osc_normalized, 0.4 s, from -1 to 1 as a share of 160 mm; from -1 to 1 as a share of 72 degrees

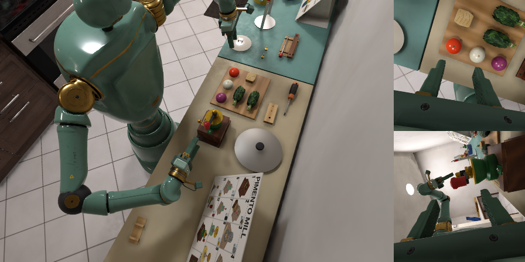R 441 -147 169, 4 100 0, 0 0 -100, 66. L 389 352 238, 23 4 -97, 14 -99 0, 44. Base. Camera 619 -411 940, -23 37 -90, 90 44 -5

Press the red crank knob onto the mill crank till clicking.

[0.017, 0.165, 0.011, 0.000, 0.000, 0.020, -0.20, 0.000, 0.000, 0.000, 0.000, 0.000, 0.000, 0.20, 0.000, 0.000, 0.000]
